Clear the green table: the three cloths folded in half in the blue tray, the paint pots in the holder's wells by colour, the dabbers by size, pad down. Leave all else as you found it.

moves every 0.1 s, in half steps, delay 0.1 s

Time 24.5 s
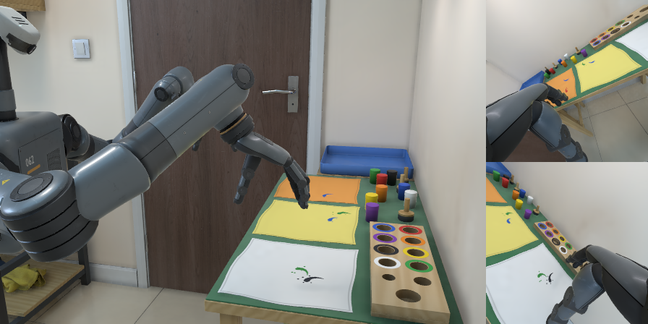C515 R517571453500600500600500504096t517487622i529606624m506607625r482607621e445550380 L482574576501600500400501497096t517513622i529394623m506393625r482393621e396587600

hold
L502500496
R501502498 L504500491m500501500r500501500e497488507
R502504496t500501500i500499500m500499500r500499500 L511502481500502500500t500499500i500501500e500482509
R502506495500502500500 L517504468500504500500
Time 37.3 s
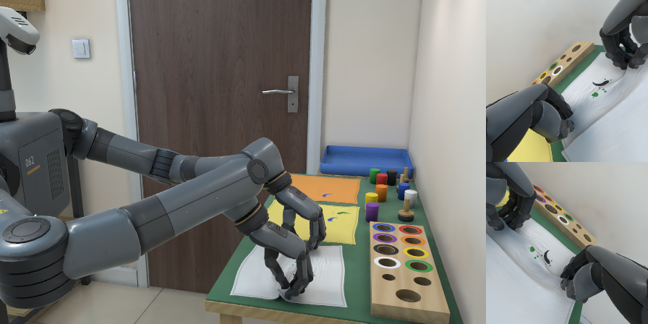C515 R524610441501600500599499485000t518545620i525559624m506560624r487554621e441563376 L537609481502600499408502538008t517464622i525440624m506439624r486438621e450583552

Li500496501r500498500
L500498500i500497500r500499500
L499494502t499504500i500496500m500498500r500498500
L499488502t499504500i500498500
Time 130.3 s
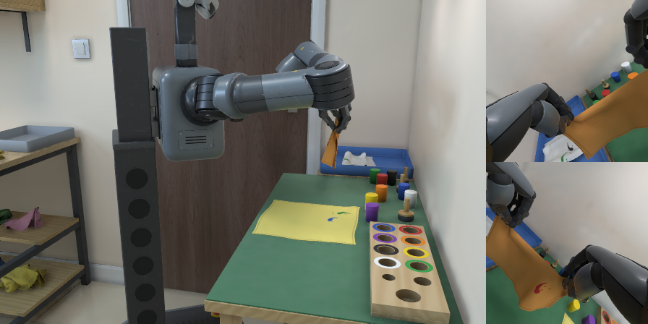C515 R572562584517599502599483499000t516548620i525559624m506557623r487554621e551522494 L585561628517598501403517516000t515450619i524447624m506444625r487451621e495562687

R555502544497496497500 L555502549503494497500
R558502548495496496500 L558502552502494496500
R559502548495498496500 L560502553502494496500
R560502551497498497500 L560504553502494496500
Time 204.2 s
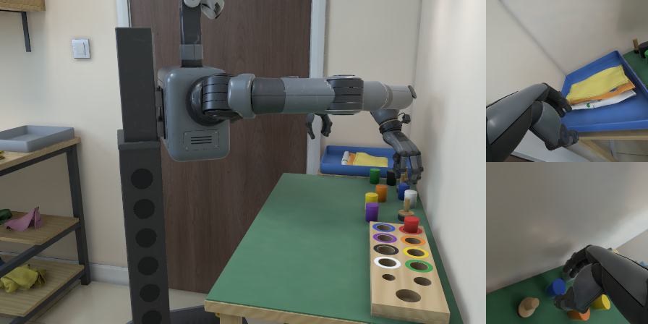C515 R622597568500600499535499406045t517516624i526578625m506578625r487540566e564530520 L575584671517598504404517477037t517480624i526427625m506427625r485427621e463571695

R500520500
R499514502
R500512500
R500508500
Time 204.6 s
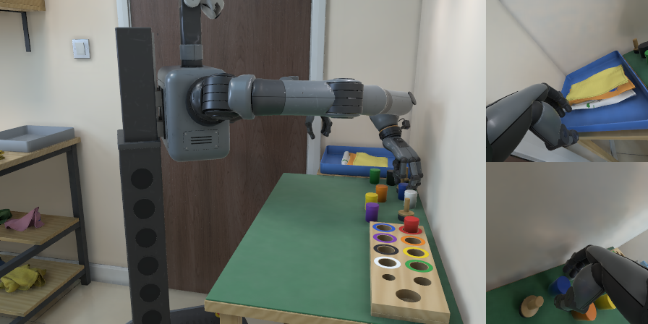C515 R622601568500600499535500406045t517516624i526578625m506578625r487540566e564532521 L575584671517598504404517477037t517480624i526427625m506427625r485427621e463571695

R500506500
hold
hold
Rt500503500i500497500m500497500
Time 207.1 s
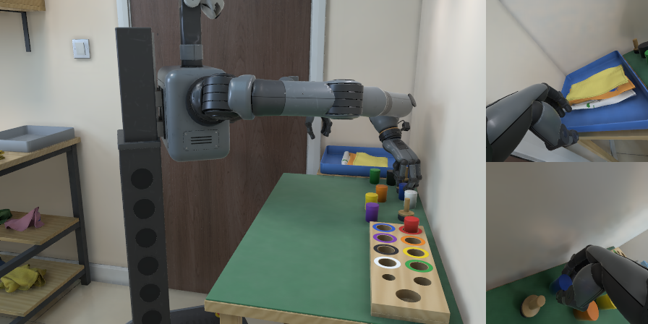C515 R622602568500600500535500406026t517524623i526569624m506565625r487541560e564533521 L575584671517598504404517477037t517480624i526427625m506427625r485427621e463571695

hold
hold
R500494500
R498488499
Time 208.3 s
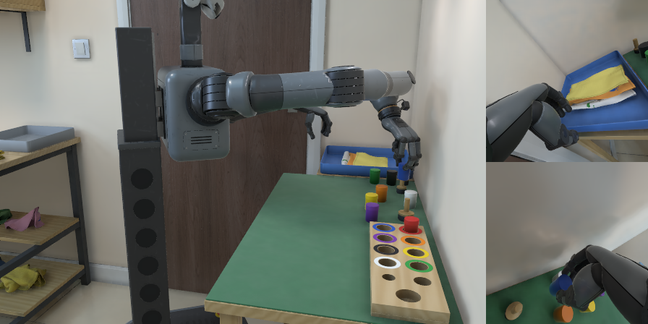C515 R619584564500600500536500407026t517524624i525569624m506565625r486543557e563525515 L575584672517598504404517477037t517480624i526427625m506427625r485427621e463571695

R458500413t500509498i500497499m500494498
R458502413501498503500t500510498r500500499
R459502416499496502500
R459502416500496500500
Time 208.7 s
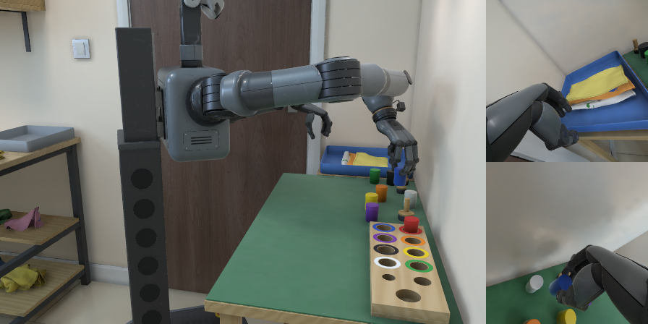C515 R611584548500600500538500407026t517524623i525568624m506565625r486543557e556519497 L575584671517598504404517477037t517480624i526427625m506427625r485427621e463571695

R458500413500498500500t501510498
R458500413499498502500
R461502417499496502500
R461502421
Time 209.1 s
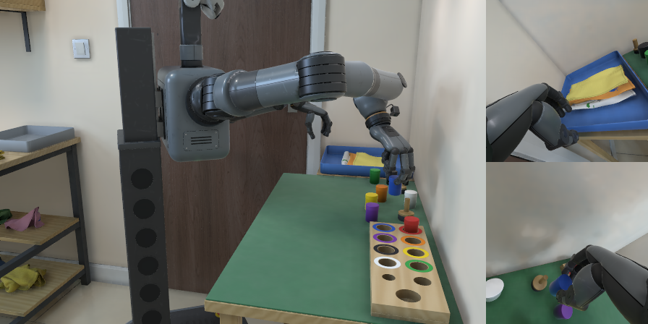C515 R602584529500600500540500408026t517524623i525568624m506565625r486543556e544516480 L575584671517598504404517477037t517480624i526427625m506427625r485427621e463571695

R463500426500498500500
R465500432
R469502438499498502500
R472502444
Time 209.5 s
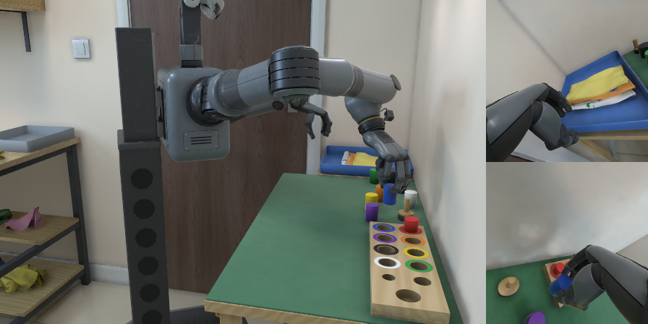C515 R593585511500600500542500409026t517524623i525568624m506565625r486543556e529513468 L575584671517598504404517477037t517480624i526427625m506427625r485427621e463571695

R477508453
R480516461498498499500t500507499i500498500m500495499
R489526475
R494530489500500500500
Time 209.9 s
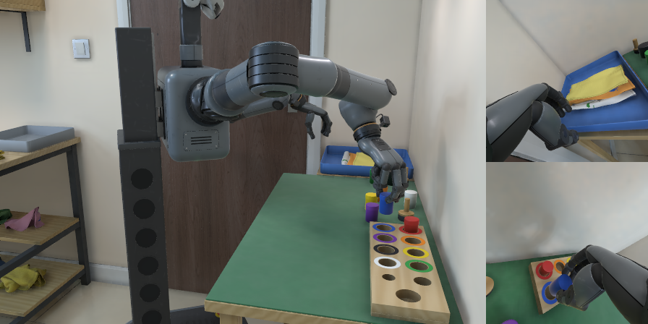C515 R588587502500600500544500410026t517524624i526569624m506566625r486543556e519511463 L575584671517598504404517477037t517480624i526427625m506427625r485427621e463571695

R498528495
R501522498
R500516500
R500508500
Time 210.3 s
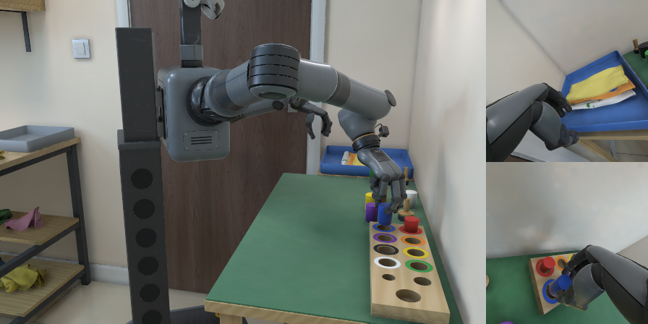C515 R588593501500600500543500410026t517524624i525569625m506566625r486543556e519512463 L575584671517598504404517477037t517480624i526427625m506427625r485427621e463571695

R500504500
hold
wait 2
R498500499
R496502498
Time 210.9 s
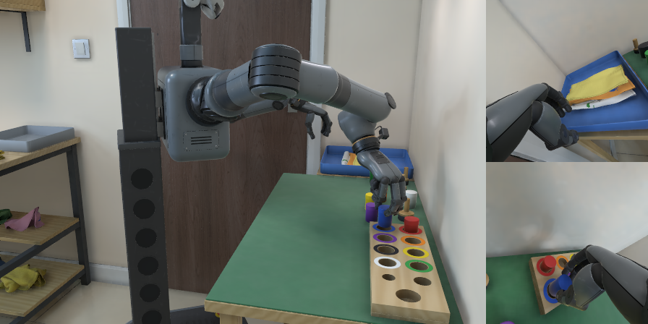C515 R588594501500600500543500410026t517524624i525569625m506566625r486543556e519513463 L575584671517598504404517477037t517480624i526427625m506427625r485427621e463571695

hold
R500502500
R500504500
R500504500
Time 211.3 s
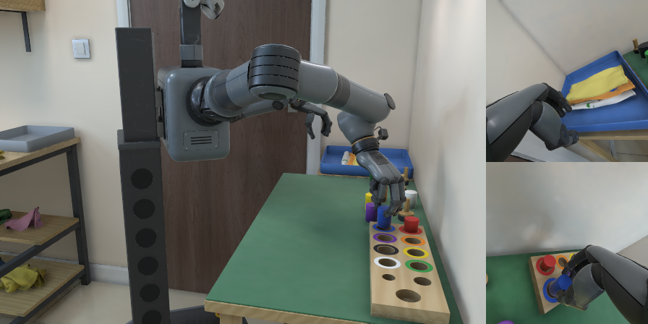C515 R587594501500600500543500410026t517524624i525569625m506566625r486543556e519513463 L575584671517598504404517477037t517480624i526427625m506427625r485427621e463571695

R500504500
R500504500
R500504500
R500506500
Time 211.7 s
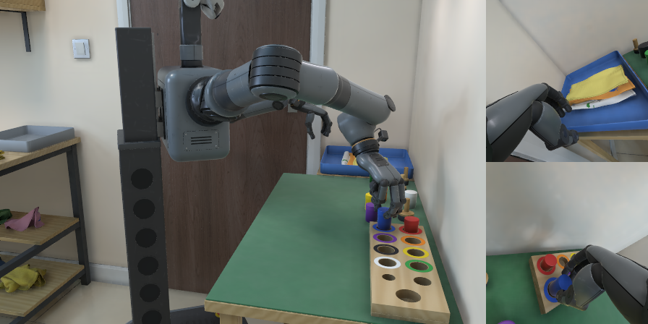C515 R587596501500600500543500410026t517524624i525569625m506566625r486543556e520513463 L575584671517598504404517477037t517480624i526427625m506427625r485427621e463571695

R500508500
R500510500
R500510500
R500508500
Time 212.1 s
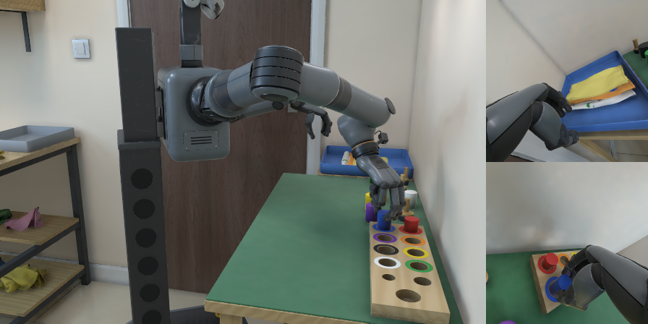C515 R587597501500600500543500410026t517524624i525569625m506566625r486543556e520513463 L575584671517598504404517477037t517480624i526427625m506427625r485427621e463571695

R500508500
R499506502
R499504502
R500502500
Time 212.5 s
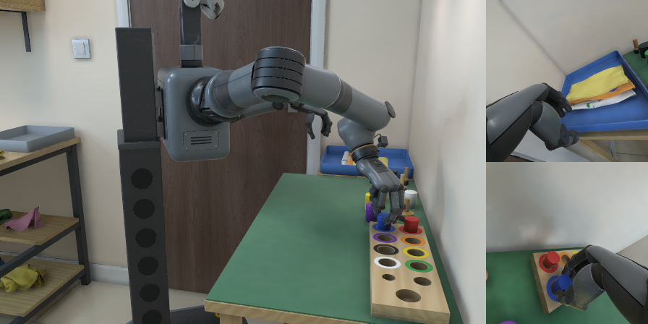C515 R587599501500600500543500410026t517524624i525569625m506566625r486543556e521514464 L575584671517598504404517477037t517480624i526427625m506427625r485427621e463571695

R498502499
hold
R500500500
hold
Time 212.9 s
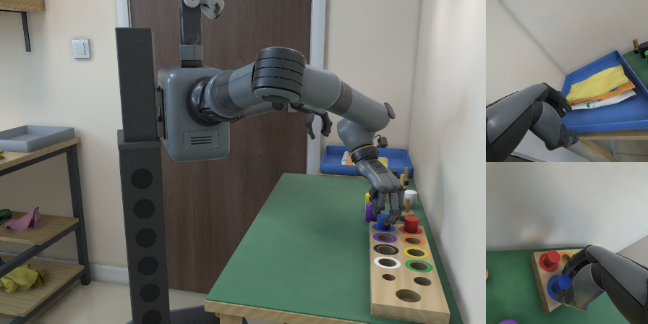C515 R587600501500600500543500410026t517524624i525569625m506566625r486543556e521514464 L575584671517598504404517477037t517480624i526427625m506427625r485427621e463571695

Rt501505499i500499500m500496498
Rt500502500m500499500
Rt500499500i500501500m500501500
Rt500499500i500501500m500501500
Rt500498500i500502500m500502500
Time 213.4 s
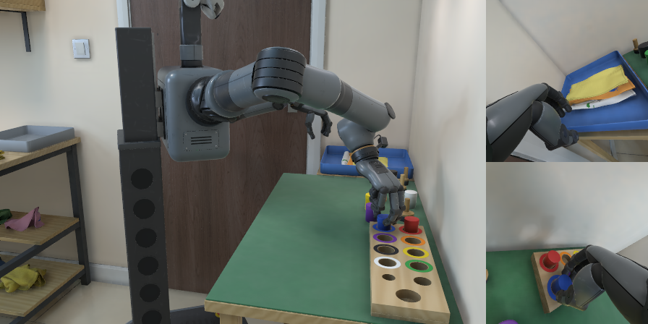C515 R587600501500600500543500410028t517523624i526569625m506566625r486543556e521514464 L575584671517598504404517477037t517480624i526427625m506427625r485427621e463571695

Rt500498500i500503500m500503500
Rt500495500i501506500m500507500r500499502
Rt500493500i501508500m500510500r500499505
Rt500495500i500505500m500508499r500497506
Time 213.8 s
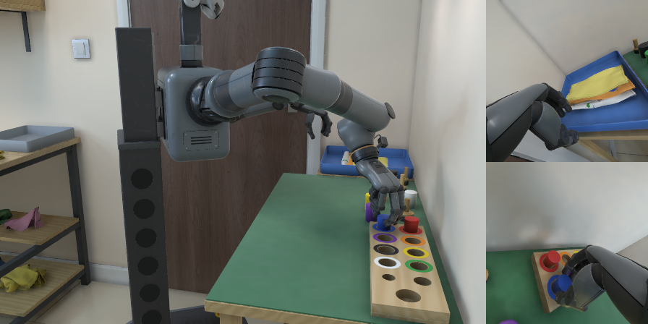C515 R587600501500600500543500410034t517521624i526573625m506570625r486543557e521514464 L575584671517598504404517477037t517480624i526427625m506427625r485427621e463571695

Rr500498506
Rr500499505
Rr500500504
hold
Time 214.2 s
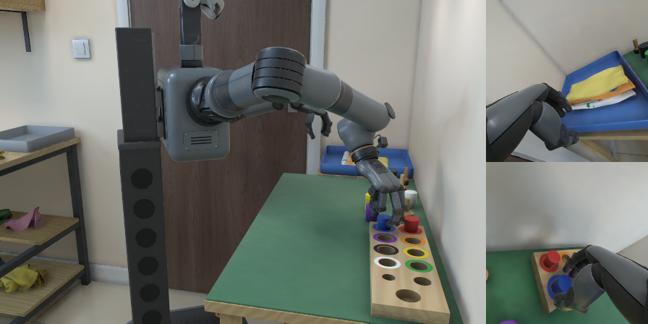C515 R587600501500600500543500410045t517516624i526578625m506578625r487540563e521514464 L575584671517598504404517477037t517480624i526427625m506427625r485427621e463571695

hold
R500494500
R500486500
R500476500
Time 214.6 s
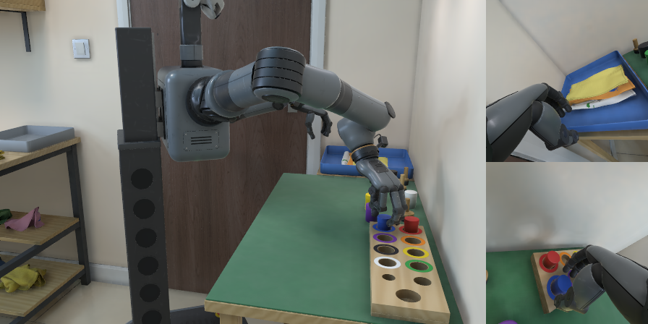C515 R587599501500600500543500410046t517516624i526578625m506578624r487540566e521514464 L575584671517598504404517477037t517480624i526427625m506427625r485427621e463571695

R499466502
R501458512500498500500
R506458525500496500500
R513474550500494500500
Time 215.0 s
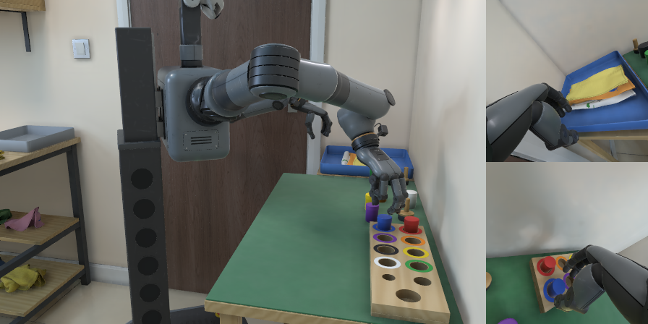C515 R587592502500600500544500410046t517516624i526578625m506578624r487540566e519512463 L575584671517598504404517477037t517480624i526427625m506427625r485427621e463571695

R520492573500492500500
R524502588500490500500
R524506594500490500500
R524504594500490500500e573514552
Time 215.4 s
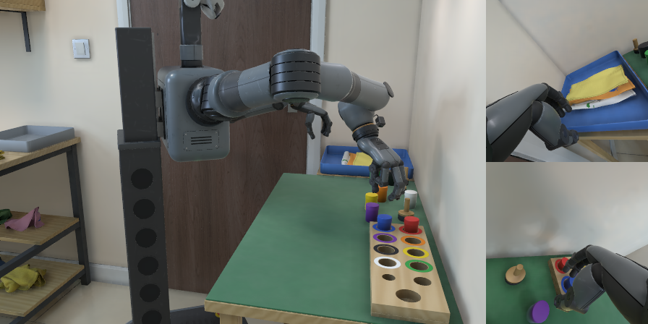C515 R591589516500600500549500413046t517516624i526578625m506578624r487540566e529515468 L575584671517598504404517477037t517480624i526427625m506427625r485427621e463571695

R524502594500488500500
R525502592500488500500
R523504587500490500500
R521504580501490498500
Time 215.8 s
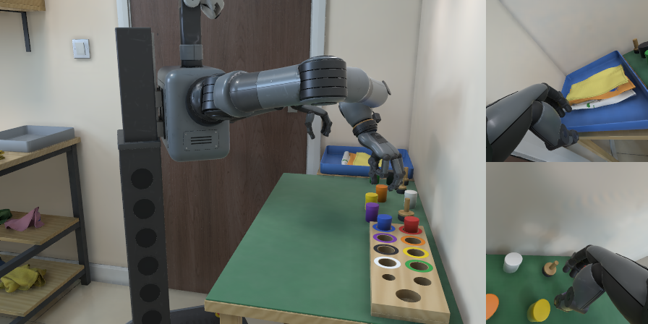C515 R597590538500600500557500418046t517516624i526578625m506578624r487540566e545518480 L575584672517598504404517477037t517480624i526427625m506427625r485427621e463571695

R518504574501490498500
R515502564500492500500
R516500557502494501500
R513502550502494501500
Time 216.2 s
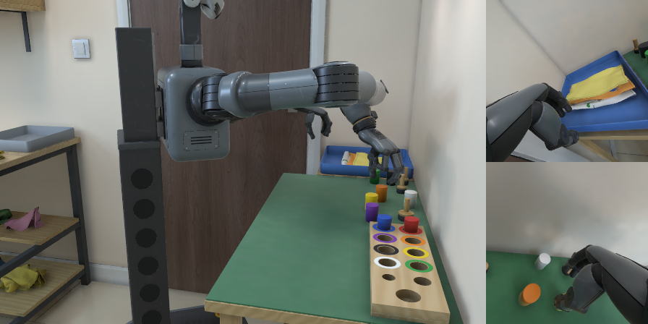C515 R601591554500600499562500421046t517516624i526578625m506578624r487540566e554521492 L575584672517598504404517477037t517480624i526427625m506427625r485427621e463571695

R510502542501494498500
R508500532501496498500
R506500525
R505500518500498500500
